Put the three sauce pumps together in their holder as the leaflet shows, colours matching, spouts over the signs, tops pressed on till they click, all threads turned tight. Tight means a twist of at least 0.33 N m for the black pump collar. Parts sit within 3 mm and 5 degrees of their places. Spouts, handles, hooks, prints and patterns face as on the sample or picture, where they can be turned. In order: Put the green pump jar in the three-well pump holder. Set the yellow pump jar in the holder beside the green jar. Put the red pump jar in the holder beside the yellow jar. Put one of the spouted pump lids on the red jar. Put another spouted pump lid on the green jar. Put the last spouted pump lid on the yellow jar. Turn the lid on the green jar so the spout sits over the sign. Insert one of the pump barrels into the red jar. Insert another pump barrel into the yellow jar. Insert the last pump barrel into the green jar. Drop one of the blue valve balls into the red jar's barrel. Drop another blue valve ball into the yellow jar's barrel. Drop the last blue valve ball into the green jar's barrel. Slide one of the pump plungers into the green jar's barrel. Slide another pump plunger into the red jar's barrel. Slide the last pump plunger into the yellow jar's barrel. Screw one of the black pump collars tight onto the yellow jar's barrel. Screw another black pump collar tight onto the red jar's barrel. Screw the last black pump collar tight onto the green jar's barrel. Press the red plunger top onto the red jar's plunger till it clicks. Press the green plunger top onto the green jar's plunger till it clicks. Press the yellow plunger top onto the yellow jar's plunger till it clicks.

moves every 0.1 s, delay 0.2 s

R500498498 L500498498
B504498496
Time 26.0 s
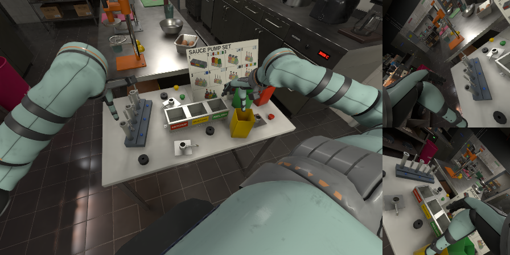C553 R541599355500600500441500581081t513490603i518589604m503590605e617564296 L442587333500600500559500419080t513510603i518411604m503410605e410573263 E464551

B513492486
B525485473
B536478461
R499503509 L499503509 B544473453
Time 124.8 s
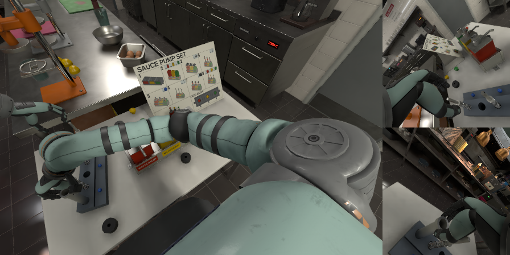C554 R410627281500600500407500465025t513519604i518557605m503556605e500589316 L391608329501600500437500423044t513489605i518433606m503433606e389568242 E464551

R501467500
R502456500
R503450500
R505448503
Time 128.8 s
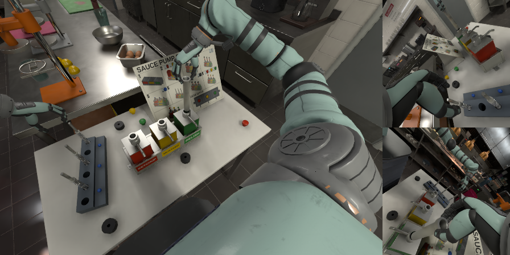C554 R499582361500600499407500464024t512519604i518556605m503556606e578565337 L391608329500600500437500423044t513489605i518433606m503433606e388568242 E464551

hold
hold
R500501498
R500504498
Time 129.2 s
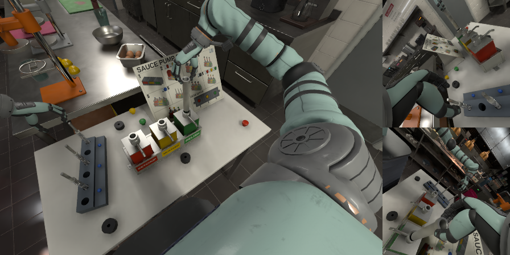C554 R499582360500600499406500465024t512519604i518556605m503556606e578565337 L391608329500600500437500423044t513489605i518433606m503433606e388568242 E464551

R500506498
R501507498
R502506498
R501502498
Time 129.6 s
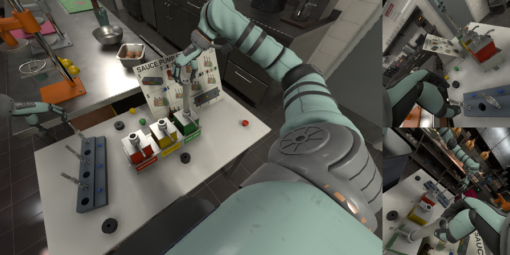C554 R499585360500600499407500464024t512519604i518556605m503556606e578566336 L391608329500600500437500423044t513489605i518433606m503433606e388568242 E464551

R500500498
R500499498
hold
hold
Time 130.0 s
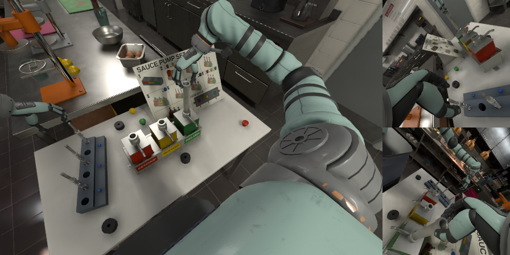C554 R499587360500600500407500465024t512519604i518556605m503556606e578567336 L391608329500600500437500423044t513489605i518433606m503433606e388568242 E464551

R501503498
R501509498
R501519498
R501530498e498523494
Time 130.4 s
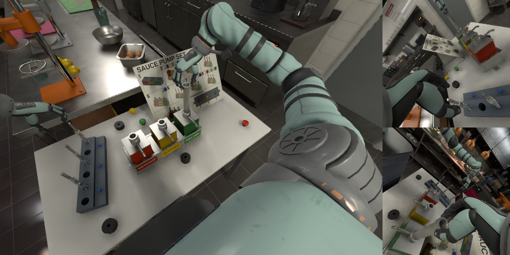C554 R499589360500600499407500464024t512519604i518556605m503556606e579568335 L391608329500600500437500423044t513489605i518433606m503433606e388568242 E464551

R500538498
R500541498
R500538498
R500531498
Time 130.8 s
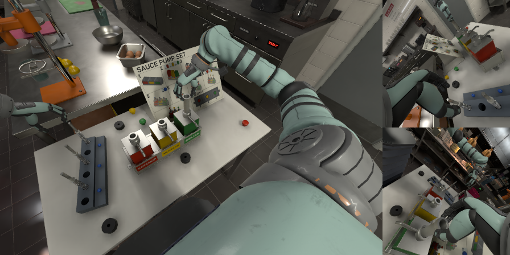C554 R500604360500600499407500464024t512519604i518556605m503556606e579577333 L391608329500600500437500423044t513489605i518433606m503433606e388568242 E464551

R500522498501500500500
R500514499
R500508499
R500503498
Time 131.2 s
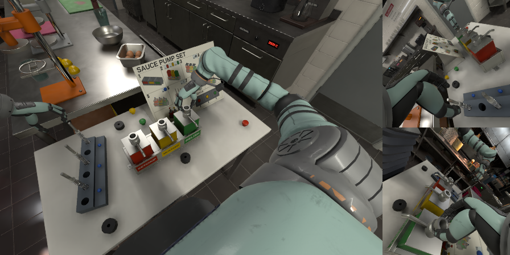C554 R500617360500600500407500464024t512519604i518556605m503556606e578585329 L391608329500600500437500423044t513489605i518433606m503433606e388568242 E464551

R500500498
hold
hold
Rt500507499i500496499m501497499 L502503500500499500500t500498500i500501500m500501500
R501499499t500501500i500500501m500500501 L504508502500497501500t500493499i500504499m500503499
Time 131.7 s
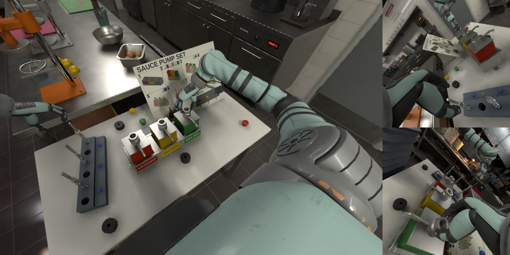C554 R500619360500600500406500465024t512519604i518556605m503556605e578586329 L391608329500600500437500423044t513489605i518433606m503433606e388568242 E464551

R500498499t500499500i500501500m500501500 L506515504500492501500t500497500i500503500
R500497499t500499500i500502500m500502500 L509521506501485501500t500497500i500502500
R500494499t500498500i500502500m500503500 L511529507501475502500t500493499i500505499m500503499
R500488498t500498500i500503500m500503500 L512536508501467503500t500501500i500501500m500501500
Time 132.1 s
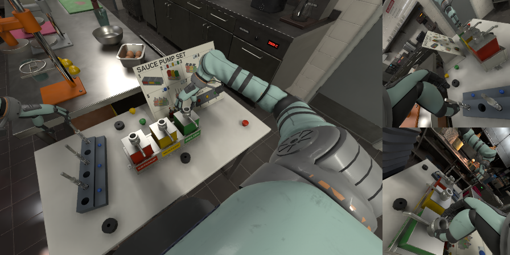C554 R500618360500600500406500465026t512518605i518557606m503557606e578586329 L392612331500600500442499419037t513485604i518435605m503435605e389570242 E464551

R501481498t500492500i500509500m500509500 L514539509502463503500t500502500
R501477499t500494500 L514539510502462503500m500499501
R500479499t500496500 L512537509501464503500i500499500
R500483499 L511534508500468503500
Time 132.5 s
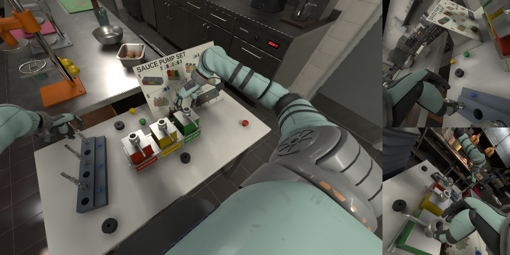C554 R500614360500600500407500464034t512515605i518561606m503561606e579584330 L397628335496600499484499401034t513484604i518437605m503436605e390577239 E464551

R500489499 L508529506500475503500
R500493499 L505522503500483502500
L503517501500491502500
L502512499500496501500
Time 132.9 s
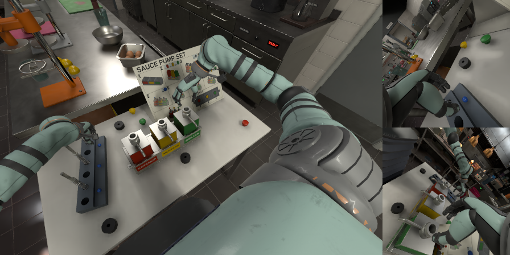C554 R500607360500600500407500465044t512511605i518567606m503567606e579579331 L402643339493600497531499405037t513485604i518436605m503436605e399585245 E464551

L501506499
L500503499
hold
hold
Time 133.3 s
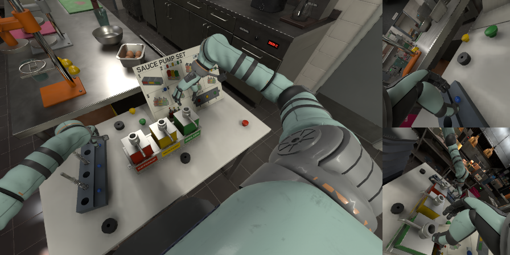C554 R500607360500600500407500464044t512511605i518567606m503567606e579579331 L403649339493600496539499408037t513485604i518436605m503436605e404588248 E464551

hold
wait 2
L498498498
L497498497
hold
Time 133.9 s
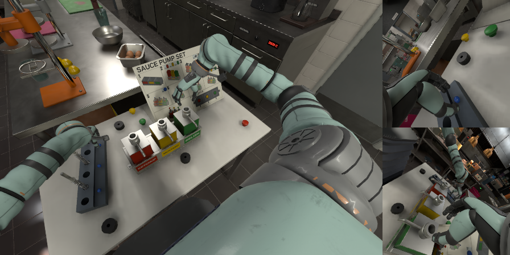C554 R500607360500600500407500464044t512511605i518567606m503567606e579579331 L403650340492600496539499408037t513485604i518436605m503436605e404588248 E464551

hold
L501499499t500499500i500501500m500501500
L502500499t500495500i500505500m500505500
L501504499m500505500
L500508499i500505500m500505500
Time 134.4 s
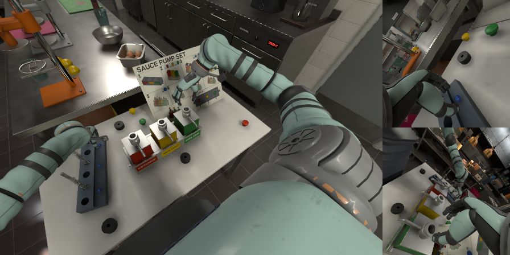C554 R500607360500600500407500464044t512511605i518567606m503567606e579579331 L402650339492600496539499408036t513485604i518436605m503436605e404588248 E464551

L500510498t500496500i500505500m500505500
L500511498i500505500m500505500
L500508498t500497500i500505500m500505500
L500504499t500497500i500505500m500505500
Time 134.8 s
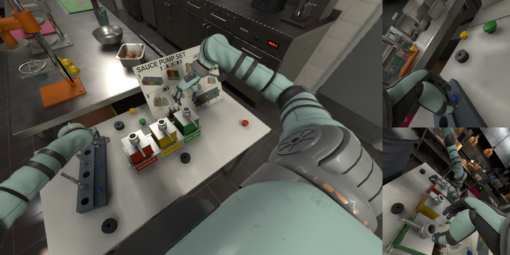C554 R500607360500600500407500464044t512511605i518567606m503567606e579579331 L402654339492600496539499408026t513480604i518442605m503442605e405589248 E464551

Lt500496500i500505500m500505500
Li500505500m500506500
Lt500496500i500506500m500506500
Lt499496500i500506500m500506500
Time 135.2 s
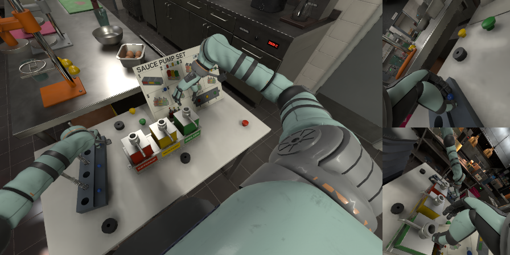C554 R500607360500600500407500464044t512511605i518567606m503567606e579579331 L402656340492600496539500408016t513477604i518448605m503448606e407590249 E464551

Lt499496500i500506499m500506499
Lt500498500i500503499m500502499
Lt501494498i499504498m501502498
Lt501491497i499504498
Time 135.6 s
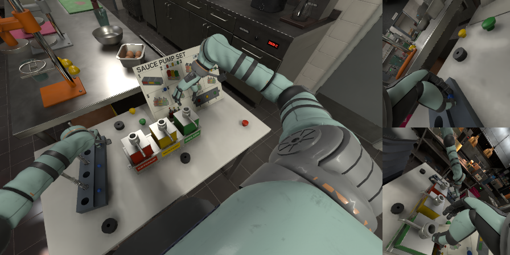C554 R500607360500600500407500464044t512511605i518567606m503567606e579579331 L402656340492600496539500408009t513474605i518453606m503453606e407590249 E464551

hold
L500498498m500503499
L500494498t500493498i500505498
L501488498t500495499
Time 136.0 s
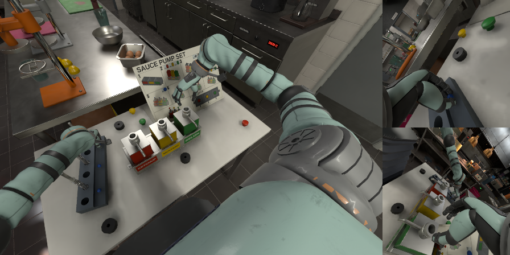C554 R500607360500600500407500464044t512511605i518567606m503567606e579579331 L402656340492600496539500408008t513473604i518453605m504453605e407590249 E464551

L505478497500504500500t500496499i500504499m500503499
L510469495500510500500i499503499
L520463493500522500500t501494498m500502499
L528460491500533500500t501493498i499504499
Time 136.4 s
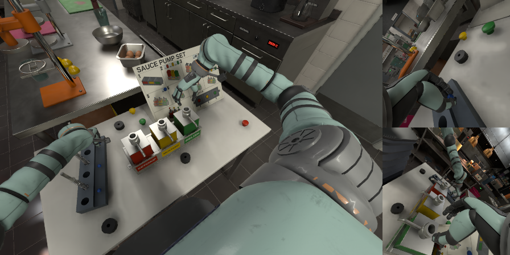C554 R500607360500600500407500464044t512511605i518567606m503567606e579579331 L403651339492600496537499407008t513474604i518453605m503453606e404589247 E464551

L534460489500539499500t501492498
L538462488500542499500i500505498m500503498
L540464488500543499500
L541466488500543499500t500493498
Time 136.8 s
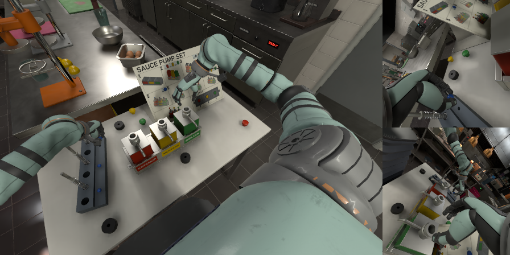C554 R500607360500600500407500464044t512511605i518567606m503567606e579579332 L415635336491600500493500400008t513474604i517453606m503453606e395583243 E464551

L541468488500542499500
L542469488500541499500
L539473489499536499500
L535478490499530499500
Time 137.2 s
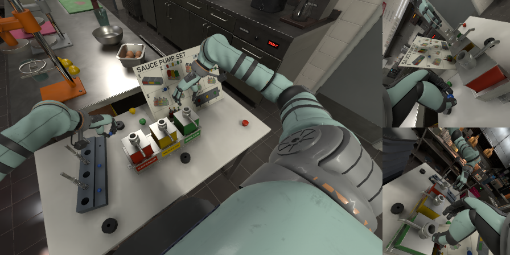C554 R500607360500600500407500464044t512511605i518567606m503567606e579579331 L433621331493600506435500424008t513474604i518453605m503453605e393575244 E464551

L529484491500520499500
L524491492500511499500
R499498498 L516499494500505500500t500495499i500503499m500501500
L508505496500502500500
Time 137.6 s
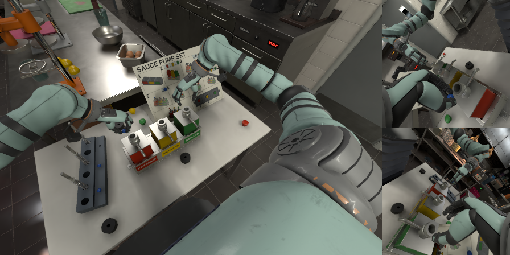C554 R500607360500600500407500464044t512511605i518567606m503567606e579579331 L448612327496600508408500460008t513474604i518453605m503453605e397571251 E464551

L503505497
L501503498m501502499
L500501499
hold
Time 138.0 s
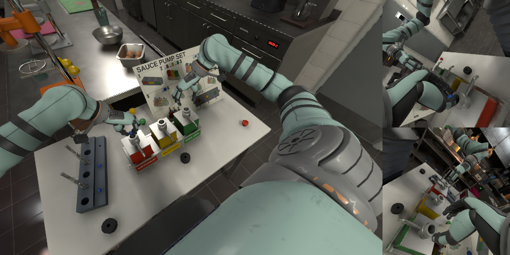C554 R499607360500600500407500464044t512511605i518567606m503567606e579579331 L453613326497600508407500464008t513474604i518453605m503453606e398573252 E464551

hold
L500501499
L500504499
L500504499
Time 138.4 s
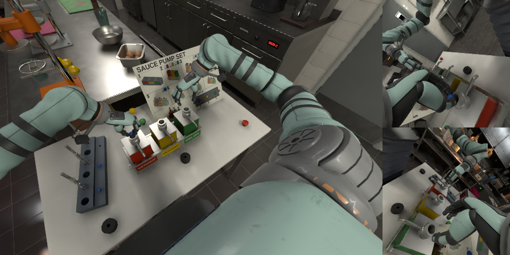C554 R499607360500600500407500464044t512511605i518567606m503567606e579579331 L453614326497600508407500464008t513474604i518453605m504453605e398573252 E464551

L500502499
L500500498
hold
hold
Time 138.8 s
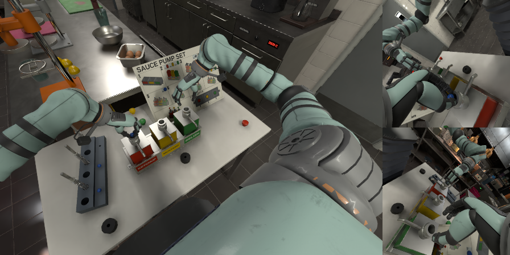C554 R499607360500600500407500464044t512511605i518567606m503567606e579579331 L453616326497600508407500464008t513474604i518453605m504453605e399574252 E464551

hold
Lt500497499i500501499m500501499
L500498499t500501500i500501500m500501500
L500497499i500499500m500499500
L500496498t500502500i500498500m500498500
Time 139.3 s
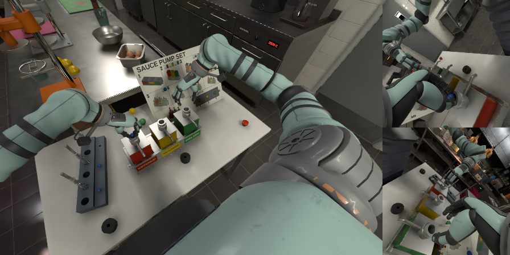C554 R499607360500600500407500464044t512511605i518567606m503567606e579579331 L453616326497600508407500464009t513474604i518453605m504453605e399574252 E464551

L499492498t500502500i500497500m500497500
L498488497500499500500t500503500i500497500m500497500
L494486492500495500500t500506500i500491500m500491500
L489486487499492499500t500503500
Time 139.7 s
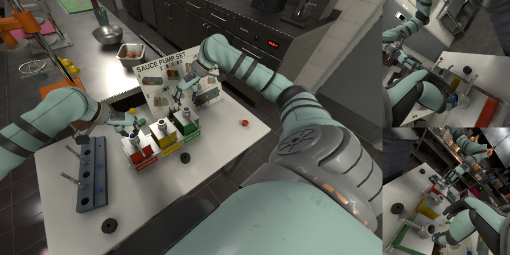C554 R499607360500600500407500464044t512511605i518567606m503567606e579579331 L453614326497600508407500464013t513477605i518450605m504450605e399573252 E464551

L484489482498487499500t500501500
L481493479498483499500i499498500
L479497478498482499500
L479501478498482499500
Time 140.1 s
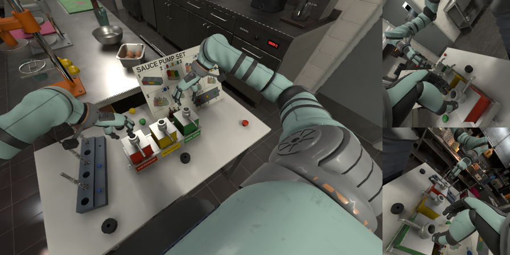C554 R499607360500600500407500464044t512511605i518567606m503567606e579579331 L447609320496600506414500449025t513480605i518442605m504442605e392570246 E464551

L480503478498481498500
L480505478499481498500
L481509479499482499500
L482512481498482499500
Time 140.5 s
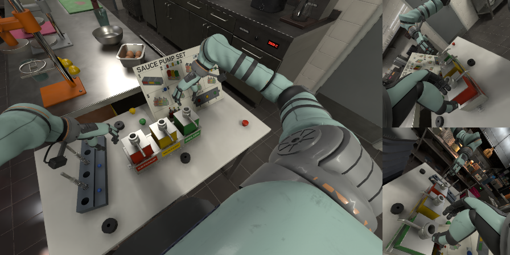C554 R500607360500600500407500464044t512511605i518567606m503567606e579579332 L438610311498600502432500427025t513480605i517442605m504442605e384569234 E464551

L485515484498483498500
L489518487499486498500
L494517492500492500500
L497513496500496500500
